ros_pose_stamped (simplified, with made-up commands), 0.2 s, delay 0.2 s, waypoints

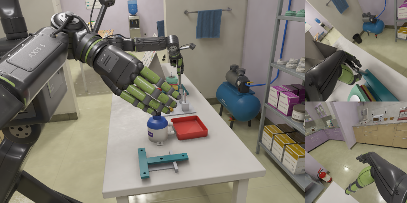R 418 -344 328, 73 18 -66, 24 -97 0, 96, tips 15 -12 123, 21 106 124, 4 106 125, -13 107 122, -28 104 102. L 653 491 94, 5 2 -100, -34 -94 -3, 17, tips 14 -26 124, 28 -57 126, 3 -58 125, -10 -43 61, -21 -41 56. Base. Camera 355 -784 497, 9 91 -41, 99 -13 -6
right_pose: {position: {x: 0.4183, y: -0.3442, z: 0.3283}, orientation: {x: -0.903, y: -0.112, z: -0.412, w: 0.051}}
right_gripper: {position: 0.0960}
right_thumb: {thumb_x: 0.0150, thumb_y: -0.0120, thumb_z: 0.1231}
right_index: {index_x: 0.0211, index_y: 0.1057, index_z: 0.1242}
right_middle: {middle_x: 0.0040, middle_y: 0.1064, middle_z: 0.1253}
right_ring: {ring_x: -0.0125, ring_y: 0.1067, ring_z: 0.1216}
right_little: {little_x: -0.0281, little_y: 0.1044, little_z: 0.1022}
left_pose: {position: {x: 0.6527, y: 0.4909, z: 0.0939}, orientation: {x: -0.985, y: 0.172, z: -0.021, w: 0.012}}
left_gripper: {position: 0.0168}
left_thumb: {thumb_x: 0.0143, thumb_y: -0.0260, thumb_z: 0.1244}
left_index: {index_x: 0.0278, index_y: -0.0571, index_z: 0.1257}
left_middle: {middle_x: 0.0030, middle_y: -0.0584, middle_z: 0.1255}
left_ring: {ring_x: -0.0097, ring_y: -0.0425, ring_z: 0.0614}
left_little: {little_x: -0.0214, little_y: -0.0405, little_z: 0.0556}
base: {forward: 0.0000, left: 0.0000, turn_left: 0.000}

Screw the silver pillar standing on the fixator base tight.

right_pose: {position: {x: 0.4183, y: -0.3446, z: 0.3282}, orientation: {x: -0.902, y: -0.117, z: -0.413, w: 0.050}}
right_thumb: {thumb_x: 0.0149, thumb_y: -0.0120, thumb_z: 0.1231}
right_index: {index_x: 0.0211, index_y: 0.1056, index_z: 0.1242}
right_ring: {ring_x: -0.0126, ring_y: 0.1067, ring_z: 0.1216}
left_pose: {position: {x: 0.6529, y: 0.4911, z: 0.0939}, orientation: {x: -0.984, y: 0.177, z: -0.019, w: 0.008}}
left_gripper: {position: 0.0000}
left_thumb: {thumb_x: 0.0168, thumb_y: -0.0432, thumb_z: 0.1214}
left_index: {index_x: 0.0212, index_y: -0.0472, index_z: 0.1227}
left_middle: {middle_x: 0.0045, middle_y: -0.0461, middle_z: 0.1224}
left_ring: {ring_x: -0.0098, ring_y: -0.0425, ring_z: 0.0614}
left_little: {little_x: -0.0208, little_y: -0.0406, little_z: 0.0547}
base: {forward: -0.0002, left: -0.0001, turn_left: 0.000}
